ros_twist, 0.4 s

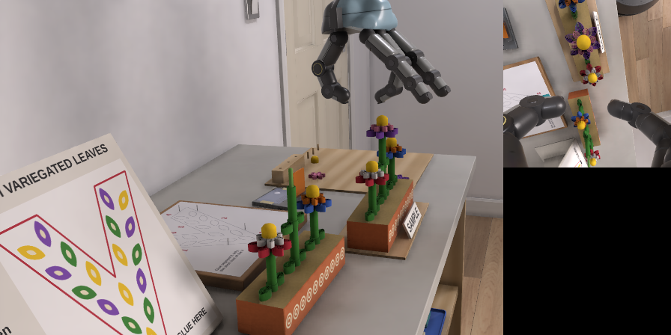R 457 439 252, -6 2 -100, -96 26 7, 50, tips 0 -38 159, 30 124 157, 0 35 161, -30 124 157. Camera 167 1375 442, 46 -84 -29, -89 -46 -7

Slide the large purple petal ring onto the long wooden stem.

twist: {linear: {x: -0.003, y: -0.242, z: -0.022}, angular: {x: 0.00, y: -0.02, z: 0.06}}
gripper: {position: 0.050}
thumb: {thumb_x: 0.000, thumb_y: 0.000, thumb_z: 0.000}
index: {index_x: 0.000, index_y: 0.000, index_z: 0.000}
middle: {middle_x: 0.000, middle_y: 0.000, middle_z: 0.000}
ring: {ring_x: 0.000, ring_y: 0.000, ring_z: 0.000}
